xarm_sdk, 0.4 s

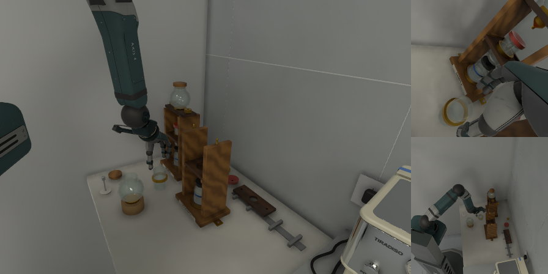R 501 -261 126, 0 0 -100, 85 -53 0, 72, tips 15 3 125, 21 90 126, 4 91 125. Base. Camera -214 -319 540, 90 -14 -41, -13 -99 4
arm.set_servo_cartesian([501.0, -261.4, 125.6, -179.8, 0.1, 57.8])
arm.set_gripper_position(640)
arm.move_thumb(15.2, 3.2, 124.7)
arm.move_index(20.8, 90.3, 125.7)
arm.move_middle(4.0, 90.6, 125.3)
base.move(0.0, 0.0, 0.0)

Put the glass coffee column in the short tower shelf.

arm.set_servo_cartesian([507.4, -261.3, 121.0, -180.1, 0.1, 57.8])
arm.set_gripper_position(632)
arm.move_thumb(15.2, 5.0, 124.7)
arm.move_index(20.8, 88.4, 125.7)
arm.move_middle(4.0, 88.2, 125.3)
base.move(0.1, 0.0, 0.0)
